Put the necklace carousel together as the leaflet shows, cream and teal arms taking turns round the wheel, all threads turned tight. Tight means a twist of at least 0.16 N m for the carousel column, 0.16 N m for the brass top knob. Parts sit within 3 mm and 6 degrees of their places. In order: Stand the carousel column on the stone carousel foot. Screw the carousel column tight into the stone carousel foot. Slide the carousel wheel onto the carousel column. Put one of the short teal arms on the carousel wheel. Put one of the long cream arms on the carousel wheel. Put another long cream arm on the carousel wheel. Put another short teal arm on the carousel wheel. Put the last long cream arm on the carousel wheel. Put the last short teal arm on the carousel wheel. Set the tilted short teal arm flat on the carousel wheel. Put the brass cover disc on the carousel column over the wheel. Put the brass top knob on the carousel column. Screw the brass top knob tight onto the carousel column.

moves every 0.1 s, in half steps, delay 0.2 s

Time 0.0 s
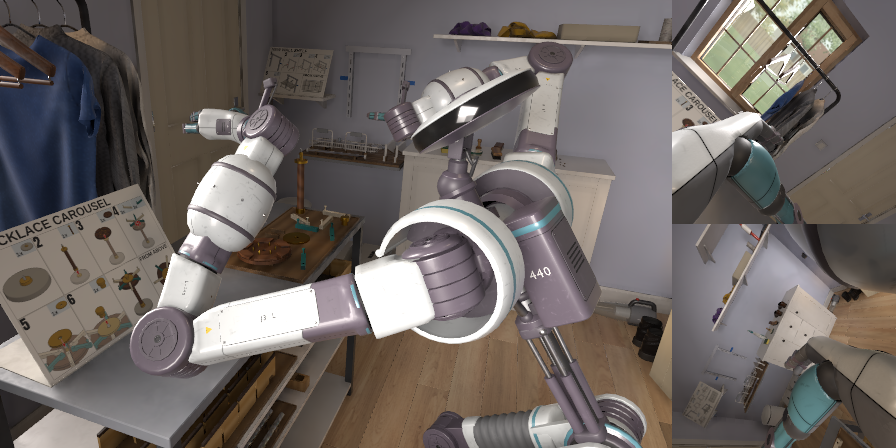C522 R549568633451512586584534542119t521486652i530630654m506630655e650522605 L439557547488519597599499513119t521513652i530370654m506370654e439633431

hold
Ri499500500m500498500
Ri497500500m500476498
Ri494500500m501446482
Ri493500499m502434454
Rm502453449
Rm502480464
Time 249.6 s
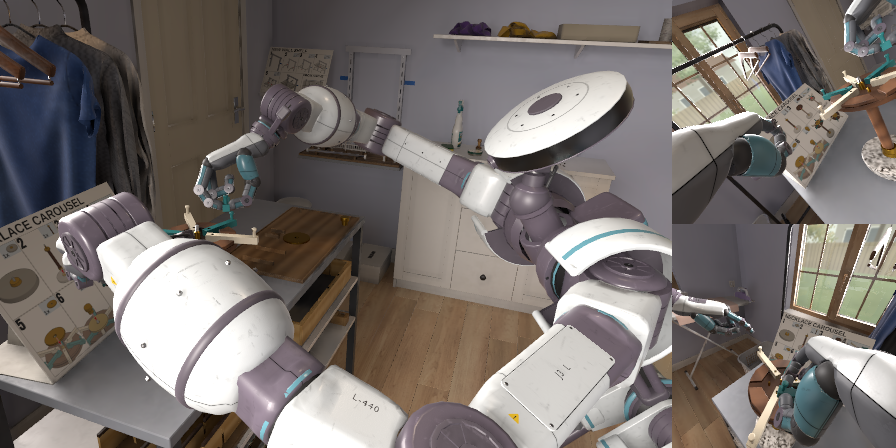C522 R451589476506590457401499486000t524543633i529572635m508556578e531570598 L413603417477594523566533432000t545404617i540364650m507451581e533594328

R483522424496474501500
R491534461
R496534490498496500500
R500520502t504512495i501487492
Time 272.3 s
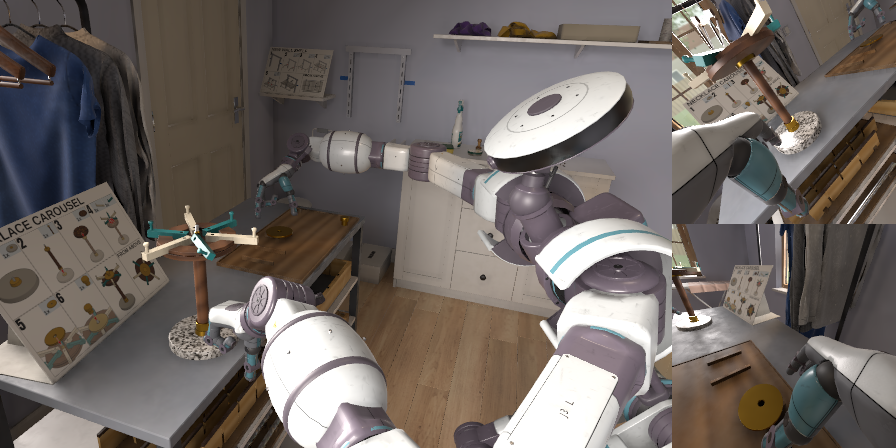C522 R460645630517586453406500467068t522498653i522619655m509554593e581598633 L459652447483598513577521440075t525505654i523373654m508446592e541612322

hold
L513494502499496494500t500493502i499504501
L529488503498490486500t500489502i499507501
L546478506498482478500t500486501i499509500
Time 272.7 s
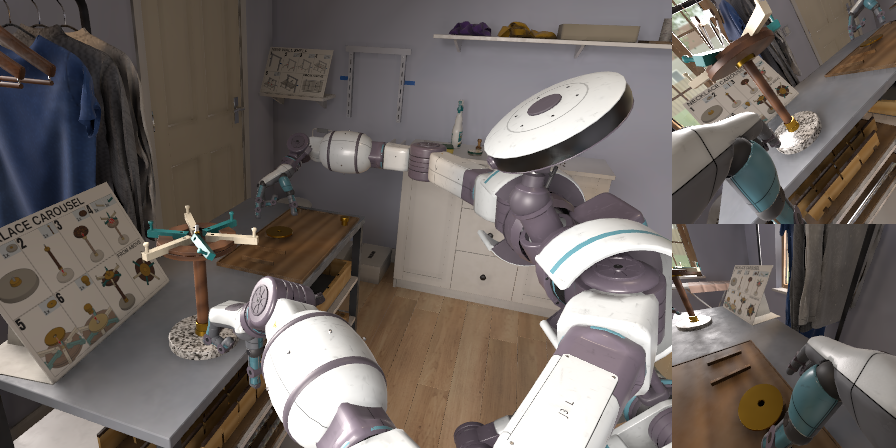C522 R460645630517586453406500467068t522498653i522619655m508554593e581598633 L460652447484598513577521440083t521513652i522374654m508445593e541612322

L554474507498478474500t500488500i500508499
L552470505499474472500t500491499
L545468504501474471500t500491500i500505499e480470516
L533466503501474469500t500492499i500507500
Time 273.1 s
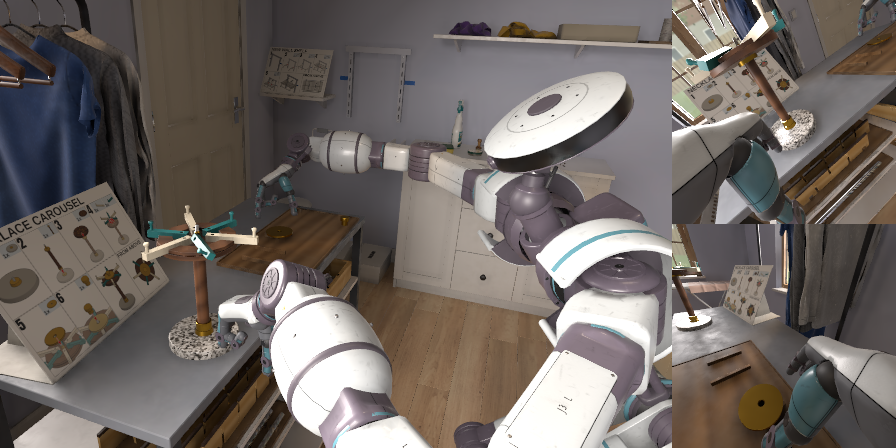C522 R460645630517586453406500467068t522498653i522619655m509554593e581598633 L469648448497599511586508450060t522497653i521387655m508445593e539609323

L525464502503474469500t501490493i500510496
L514464500505472471500t502489485i501510490
L506462497505472473500t502490483i502510485
L497460494505472473500t501494487i502509485
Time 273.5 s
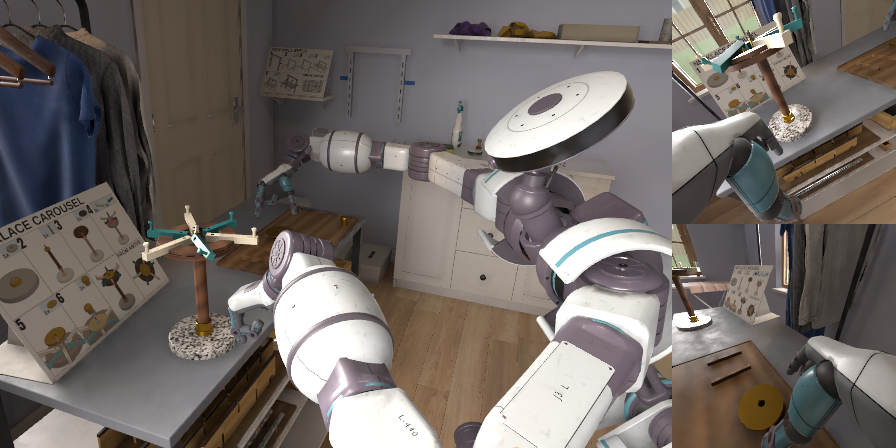C522 R460645630517586453406500467068t522498653i522619655m508554593e581598633 L477641449515598514594490468042t522484649i522398652m508445593e535604326

L491460495507474472500t500494494i502509491
L483460495510472474500t500493498i502509496
L479460494510472474500t500497499i500503499
L476458490510472476500t500496500i500503500e490480510
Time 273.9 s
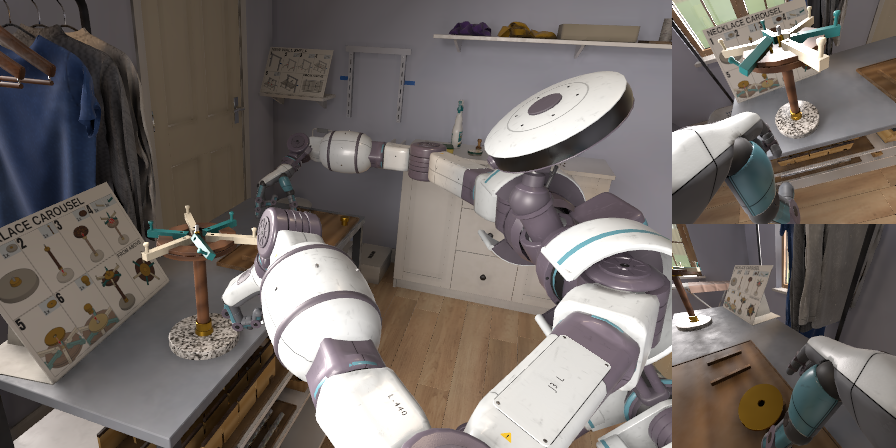C522 R460645630517586453406500467068t522498653i522619655m509554593e581597633 L477633448530593523595473485026t524474634i525411636m508445593e532601328

L472456491510472476500t500501501i500502499m500500499e491478508
L468458489512470478500t501494497i502512496m500500497
L464458490512470478500t500499499i500502500m500501500
L461458488513470480500t500499500i500500501m500500501
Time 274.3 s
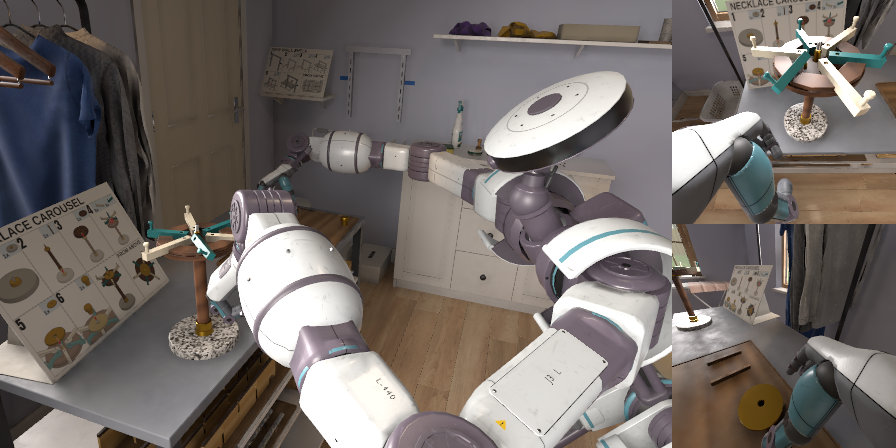C522 R460645630517586453406500467068t522498653i522619655m508554593e581597633 L472624447539584537590457502020t524471634i525416635m508445593e530597330

L458456489513470480500t500499501i499495502
L458458489515470481500
L458458489515470481500
L460458489515468481500
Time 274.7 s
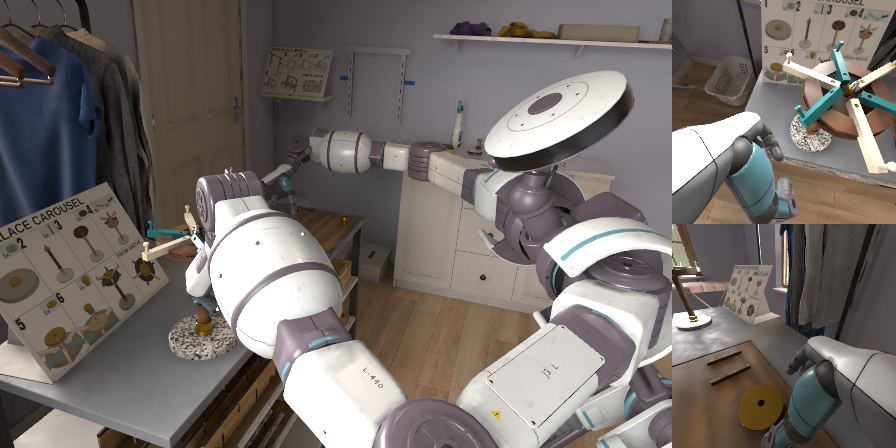C522 R460645630517586453406500467068t522498653i522619655m509554593e581597633 L464615445542574553581443516016t524468633i526417635m508445593e528596332

L460456489515468483500
L460458489515468483500e495486505
L460460489515470483500e500486500
L461458488518468485500
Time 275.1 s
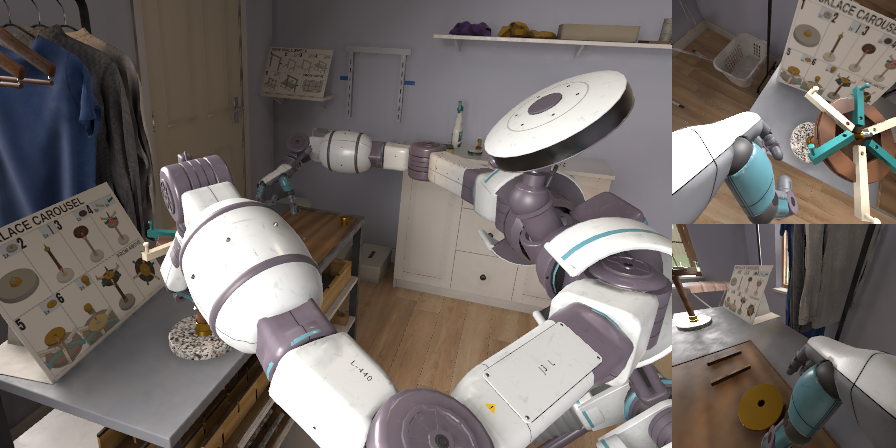C522 R460645630517586453406500467068t522498653i522619655m508554593e581597633 L455606444537562569568431525016t524467633i525416635m508445593e527594334

L462460492518468485500
L465466500516470487500
L472476513514474487500
L486492527509482492500
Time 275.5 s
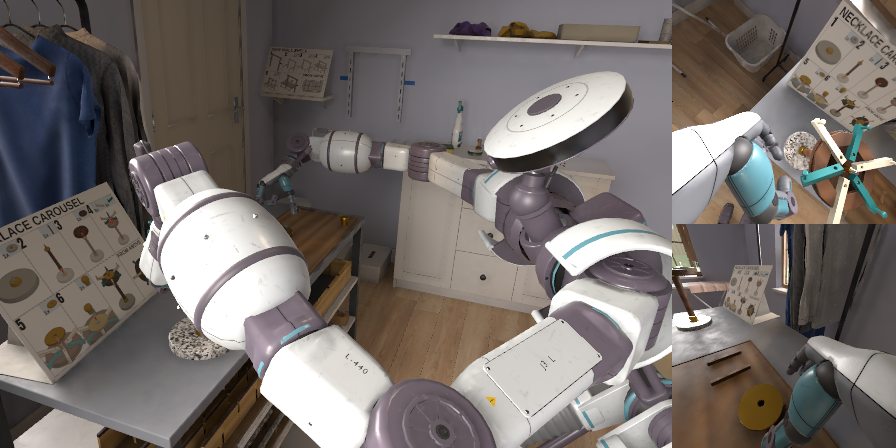C522 R460645630517586453406500467068t522498653i522619655m509554593e581598633 L447597443527549583553421530016t524467633i525416635m508445593e526592334

L497508533
L504510524502498500500
hold
hold
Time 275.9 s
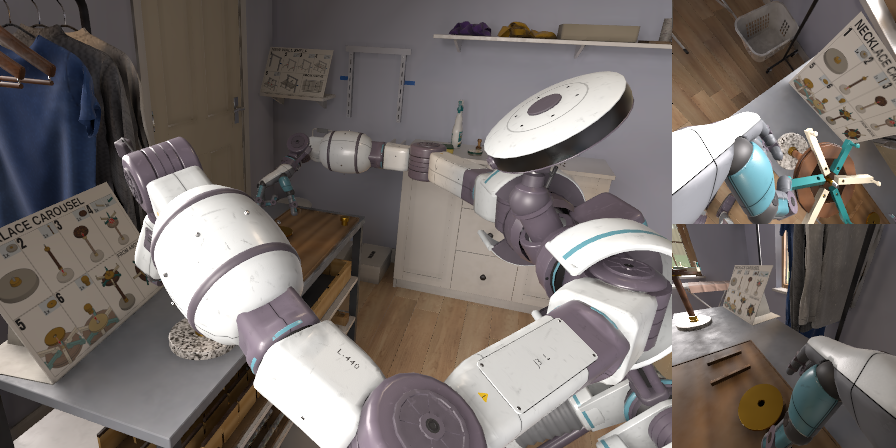C522 R460645630517586453406500467068t522498653i522619655m508554593e581598633 L444596448520544588546417531016t524467633i525416635m508445593e525593336

L500500498
hold
L505506507501502504500
L513516518503504508500
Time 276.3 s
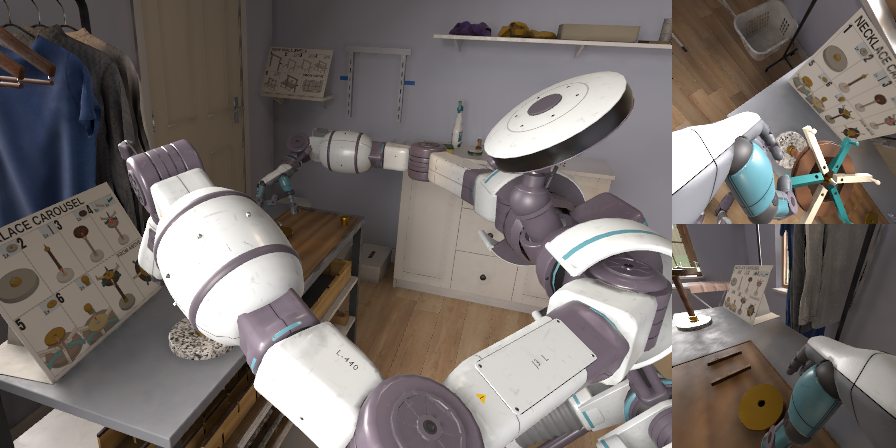C522 R460645630517586453406500467068t522498653i522619655m508554593e581598633 L444596448520543588546417531016t524467633i525416635m508445593e525593336

L520522525506506509500
L520522525505506507500
L516520524503504506500
L514516522
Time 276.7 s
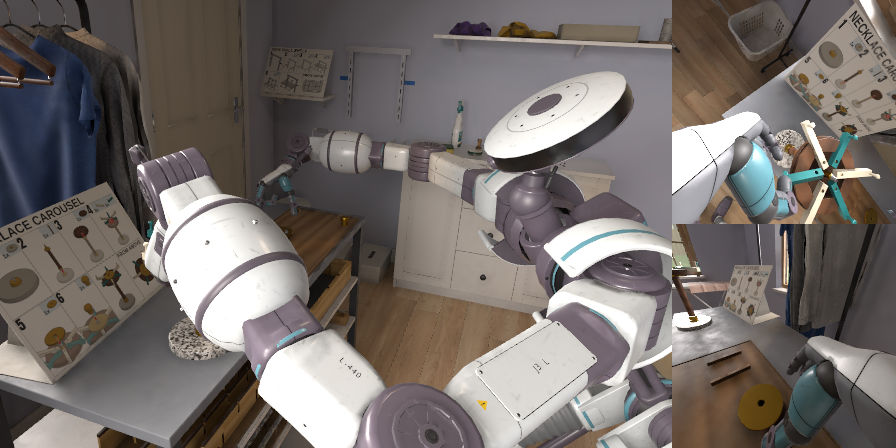C522 R460645630517586452406500467068t522498653i522619655m509554593e581598633 L447599452520542588551418527016t524467633i525416635m508445593e526597335

L512514520
L509512519502500500500t500496499i500504499m500500499e500502500
L506510513t500499500i500501500m500501500
L503504506t500498499i500502499
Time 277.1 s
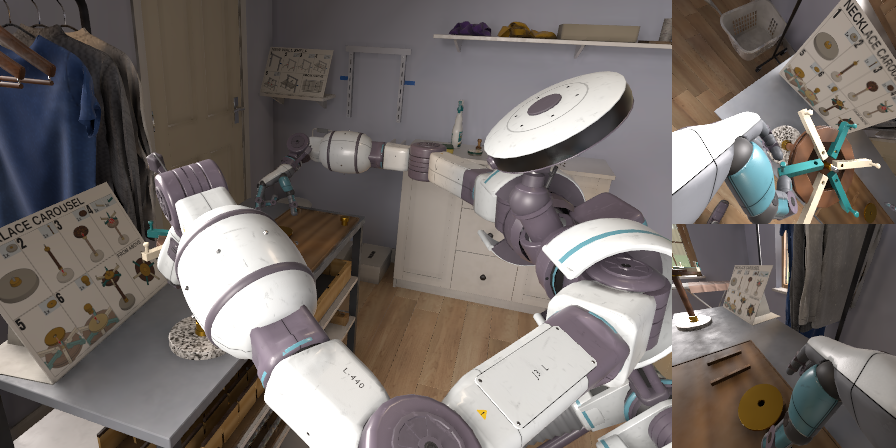C522 R460645630517586453406500467068t522498653i522619655m509554593e581598633 L450602456521542588553419526016t524467633i525416635m508445593e526598335

Lt500493498i501506498m500500497
L500500500t500499501i500502501m500499500
Lt500498501i500503501m500500501
Li500503501m500500502
